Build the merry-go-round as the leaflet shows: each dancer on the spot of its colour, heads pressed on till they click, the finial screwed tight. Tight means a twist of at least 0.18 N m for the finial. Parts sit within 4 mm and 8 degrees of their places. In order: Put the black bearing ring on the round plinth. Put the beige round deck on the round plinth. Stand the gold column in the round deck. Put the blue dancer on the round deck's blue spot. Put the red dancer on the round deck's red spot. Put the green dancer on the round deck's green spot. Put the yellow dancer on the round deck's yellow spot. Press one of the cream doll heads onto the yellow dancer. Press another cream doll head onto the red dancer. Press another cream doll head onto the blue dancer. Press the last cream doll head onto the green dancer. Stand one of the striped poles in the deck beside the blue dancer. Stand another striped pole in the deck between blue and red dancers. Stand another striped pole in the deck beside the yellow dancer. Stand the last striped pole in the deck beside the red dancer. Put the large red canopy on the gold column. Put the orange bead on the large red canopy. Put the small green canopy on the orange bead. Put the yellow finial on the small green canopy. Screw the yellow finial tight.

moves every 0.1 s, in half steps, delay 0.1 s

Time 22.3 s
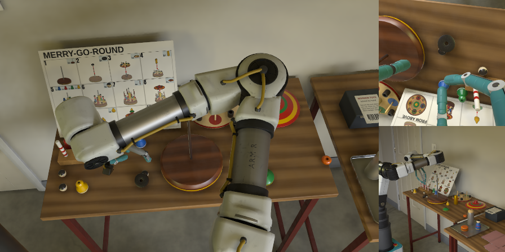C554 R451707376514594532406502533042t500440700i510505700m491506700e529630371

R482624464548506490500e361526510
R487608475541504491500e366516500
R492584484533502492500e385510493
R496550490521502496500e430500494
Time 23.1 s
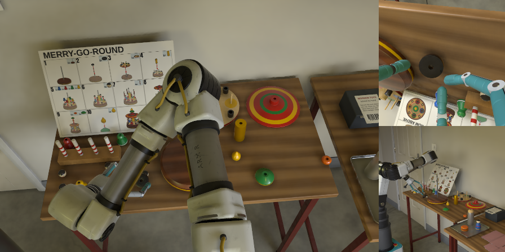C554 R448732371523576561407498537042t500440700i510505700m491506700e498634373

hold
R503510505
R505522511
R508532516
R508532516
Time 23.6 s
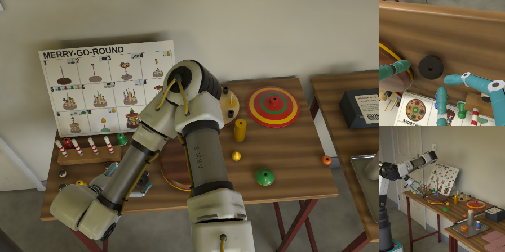C554 R448733372523576561407498537042t500440700i510505700m491506700e498635373

R509528511
R507520507
R505512504
hold
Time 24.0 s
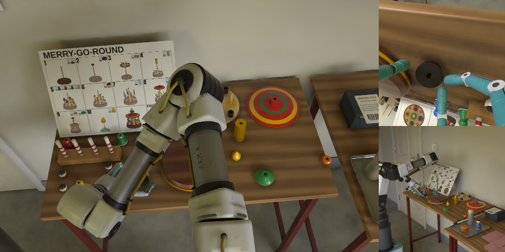C554 R450738374523576561407498537042t500440700i510505700m491506700e500638373

hold
hold
Rt500513500
Rt500514500
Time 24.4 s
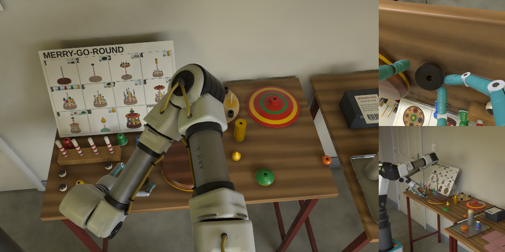C554 R450739375523576561407498537041t500440700i510505700m491506700e500639374

Rt500508501
Rt500506502
Rt500504502
Rt500506502
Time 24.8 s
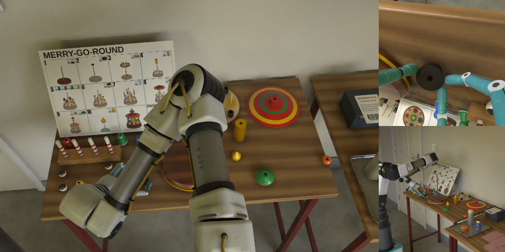C554 R450739375523576561407498537033t500453701i510506700m491506700e500639374

Rt500508501i499499500m500499499
Rm500498499
Ri499497499m500496498
Ri499495499m501494498
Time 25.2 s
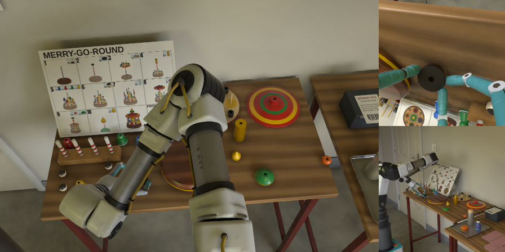C554 R450739375523576561407498537033t500456703i510507700m490507700e500639374

Ri499493498m501493498
Ri499492499m502493499
hold
hold
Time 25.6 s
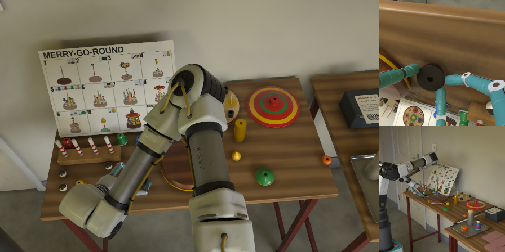C554 R450739375523576561407498537032t500455703i510505699m490505699e500639374

R499488498
R499472498497500499500
R501444502493498500500
R502416508488498503500
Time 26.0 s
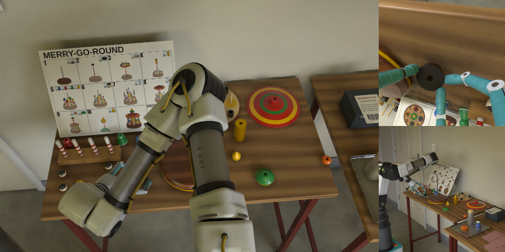C554 R450737375523576561407498537032t500454703i510504700m490504699e500638374

R508392521483498503500e586418487
R513376532479496504500
R520368544476496503500
R525368553474496504500
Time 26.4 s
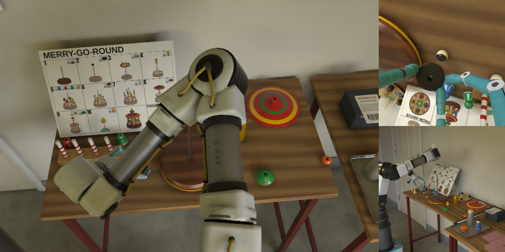C554 R451721378521582554407500536032t500454703i510504700m490504699e512627372

R534372559474496504500
R540374562476496503500
R550378563476496503500e606460458
R559382562475496501500e599466458
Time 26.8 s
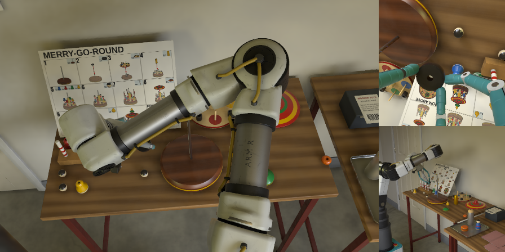C554 R457702387518589542406503533032t500454703i510504700m490504699e531617366

R571388558475496501500
R580394550475496501500
R592400540475496501500
R601408527475496501500
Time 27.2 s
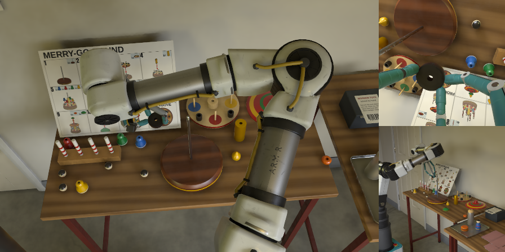C554 R468685395515594530405506531032t500454703i510504700m490504699e546612360

R605424515478496502500
R600442502479498501500e577506457
R581468497484498501500
R555486494
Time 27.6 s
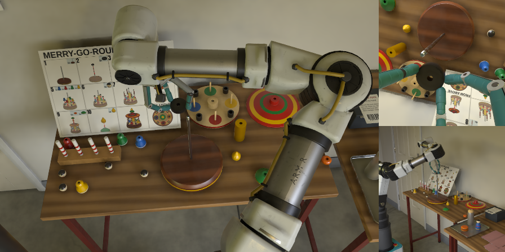C554 R484674397513597519404508528032t500454703i510504700m490504699e559612353

R532498495493500497500
R513500494496500498500
hold
hold
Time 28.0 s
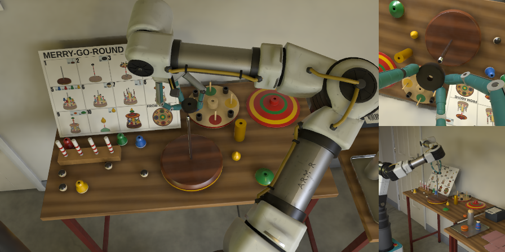C554 R490674396514598515404509527032t500454703i510504700m490504699e564613350

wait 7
R497498495
R496500490502500499500
R494502487
R495502484502500496500
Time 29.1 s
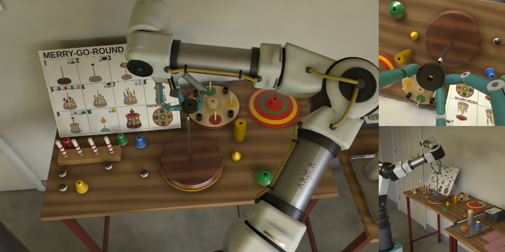C554 R490674396514598515404510527032t500454703i510504700m490504699e564613350

R494504483
R494504483502500496500
R492504484502500496500
R493504485
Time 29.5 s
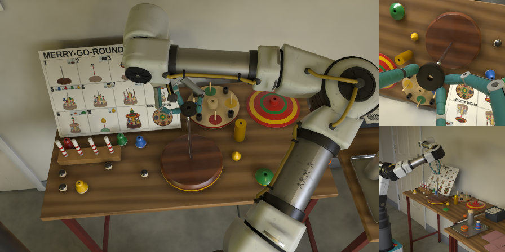C554 R489675394516598516404511527032t500454703i510504700m490504699e563613350

R493506485502500496500
R494508487
R496510490501500497500
R498512492
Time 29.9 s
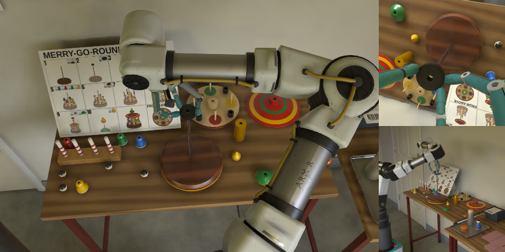C554 R489676392517597517405512527032t500454703i510504700m490504699e562613351

R497512495
R498512497
R498512497
R498514497
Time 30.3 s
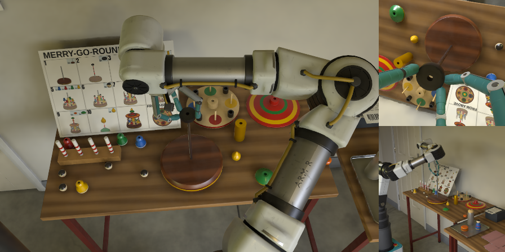C554 R489678391518597517405513527032t500454703i510504700m490504699e562613351

R498514497
R498514497
R498512497
R498512497
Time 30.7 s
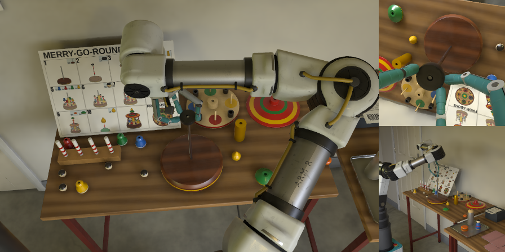C554 R489681391518597517405513527032t500454703i510504700m490504699e563614352

hold
hold
hold
hold
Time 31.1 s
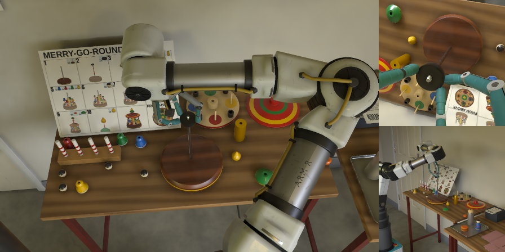C554 R489683391518597517405513527032t500454703i510504700m490504699e563615352

R499516498e503506501
R499534498e502512503
R499558498
R499576498
R499588498
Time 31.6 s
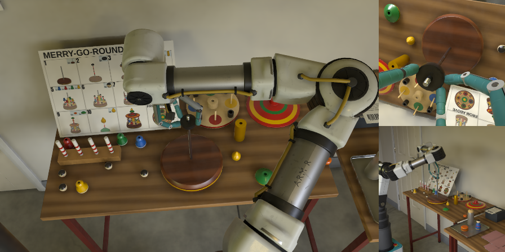C554 R489687391518597517405513527032t500454703i510504700m490504699e563616352

R498594497
R498596497
R498596497e504544514
R499596498
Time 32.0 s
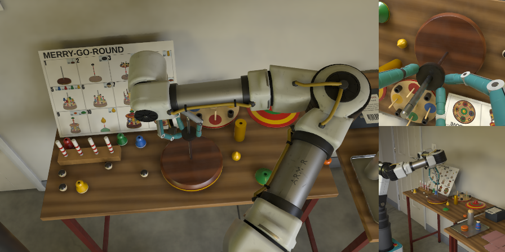C554 R489701391518597517405513527032t500454703i510504700m490504699e563623355

R499594498
R499596498
R499596498
R498590497
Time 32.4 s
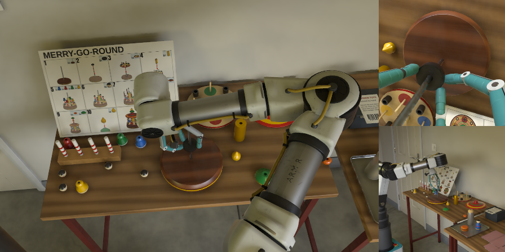C554 R489717391518597517405513527033t500454703i510504700m490504699e563630358

R500580496e499542510
R499560498e495528508
R499540498
R499520498
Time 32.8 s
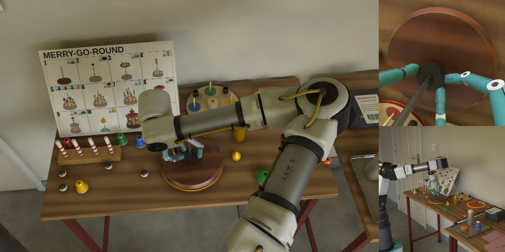C554 R489730391518597516405513527033t500454703i511504700m490504699e562637360

hold
R499502498502500499500
Rm502504500
Ri499497500m503506501
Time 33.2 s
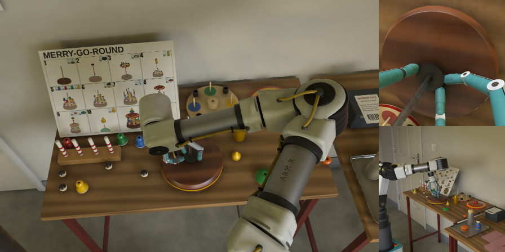C554 R489733391518597517405513527032t500454703i510504699m489503699e562638360

Rm503507501
Rt500489499i505503500m496503500
Rt500486500i506503500m495499500
Rt500486500i506503500
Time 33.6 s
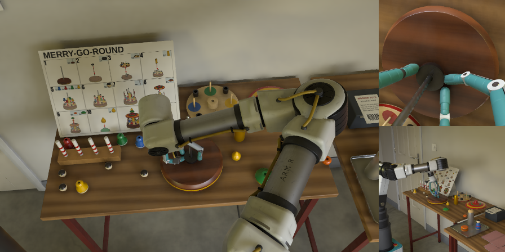C554 R489733391518597517405513527035t500452703i510504699m491510700e561638360

Rt500487499i508505501m498498500
Ri510506503
Rt500496499i509505503
Ri506504503
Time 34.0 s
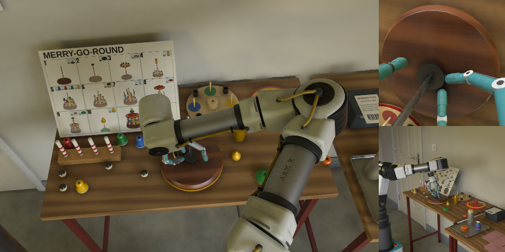C554 R489733392519597517405513527052t500433702i513505697m487508700e561638360

Rt500501500i505503503
R498500497i503502503
Ri502501502
Ri503502503
hold
Ri505503503
Ri507505503
Ri509506503
R501498497i510507503
R501482497i510507503
R498458497i510507503
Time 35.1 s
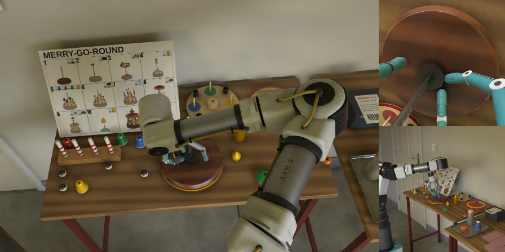C554 R489732391518597517405513527051t500433702i513505699m487508700e562638360

R498420497503500501500i509505502
R498390497506500501500t500503499i498499499
R500384496506500501500t500504499i493496498
R501396502506500501500t500504499i493496498e514452477
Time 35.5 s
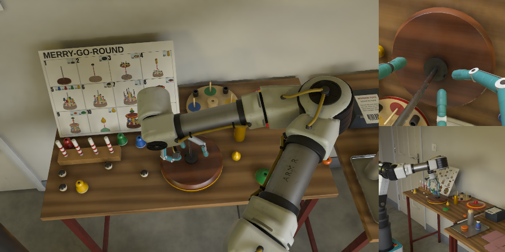C554 R489723391518597518405513527058t500434701i521511701m487508700e563634358

R506416522t500505499i495498499
R514434550504502500500t500504499
R526452585506502501500t500503499
R536468612507502500500
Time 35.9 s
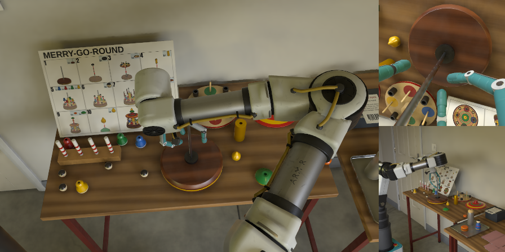C554 R490709395517596521405511528047t500441700i514508700m487508700e565627355

R542480629508500502500
R544492637510500501500e502516503
R544506640510500501500e495518510
R545518639510500501500e486520516
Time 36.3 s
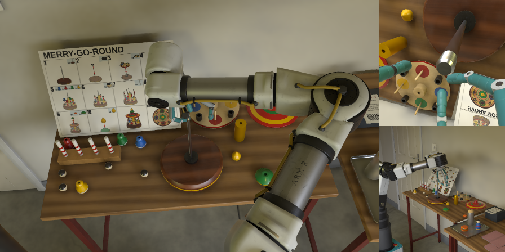C554 R496705414516596524405509529046t500442699i513508700m487508700e566628355

R543530638510500501500e483526518
R543544631510502501500
R539564617510502501500
R532580598510500501500
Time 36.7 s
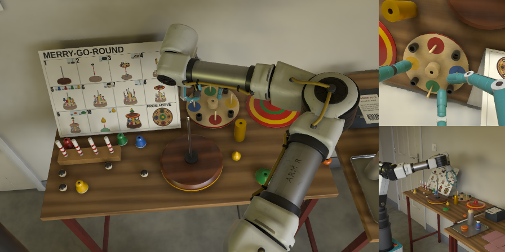C554 R503709436516595527405507530046t500442699i513508700m487508700e563631358

R522580566510500501500
R511568538
R505544516
hold
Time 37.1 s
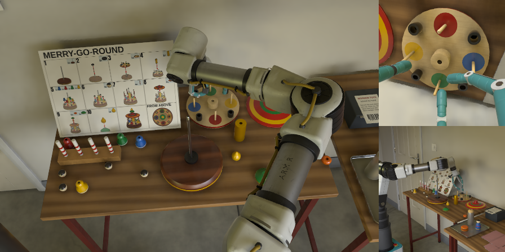C554 R507721449516594531405506530046t500442699i513508700m487508700e560639361

hold
hold
hold
hold
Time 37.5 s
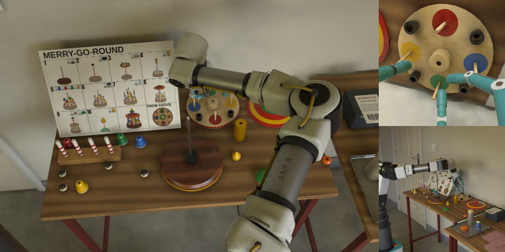C554 R508724450516593532405505530046t500442699i513508700m487508700e560640361

Rt500498500i498499500m502499500
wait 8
R498510497
R498526497e498512504
R500548496e498518504
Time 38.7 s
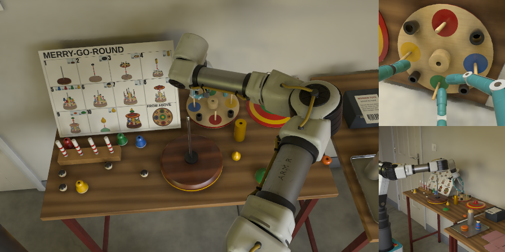C554 R508725450515593532405505530045t500440699i512506699m489507700e560640361

R498562497
R498556497
R498546497
R498528497
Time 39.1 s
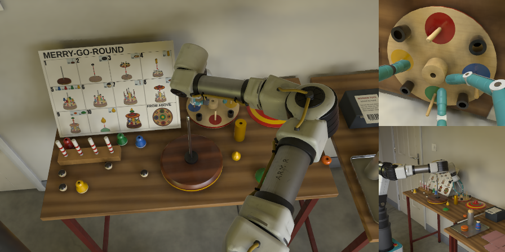C554 R508734450516593532405505530045t500440699i512506699m489507700e559643362

hold
hold
hold
hold
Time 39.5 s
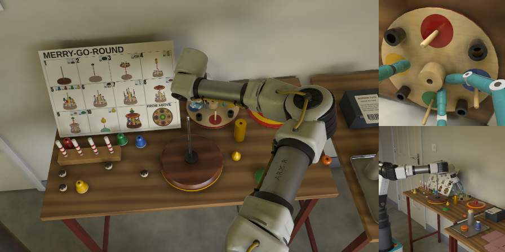C554 R508737449516593532405505530045t500440699i512506699m489507700e559645362

hold
Rt500524500
Rt500519502
Rt500517502
R499496498t500515502
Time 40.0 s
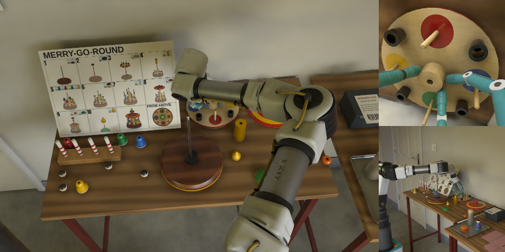C554 R508737449516593532405505530033t500458701i512506699m489507700e559645362

Rt500516501
Rt500519499
Rt500519498i498495499m501497499
Ri497491498m502494497
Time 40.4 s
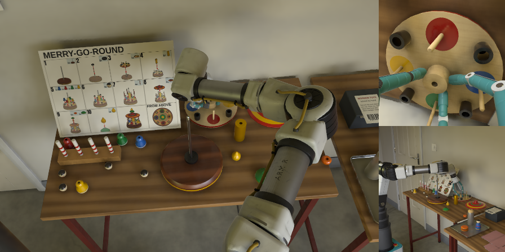C554 R508737450516593532405505530031t500468703i513511700m487510701e559645362

Ri496486497m503489496
Ri494482495m505486495
Ri493479494m507484495
hold
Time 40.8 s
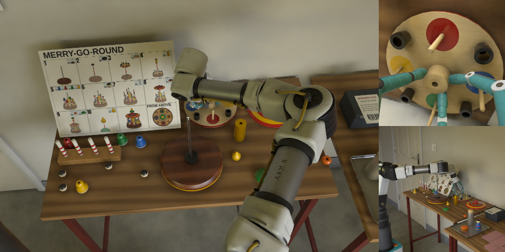C554 R507737450516593532405505530030t500468704i513509700m486508699e559645363

hold
R501484497
R501466497
R500432496
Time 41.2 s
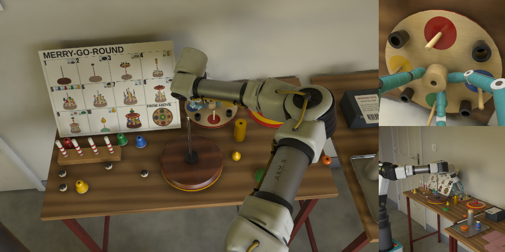C554 R508736449516593532405506530030t500465704i514506700m487506699e559645363

R496400493500498500500e508458490
R494372487e507444489
R493358481497498499500e503438489
R490352473e505438485
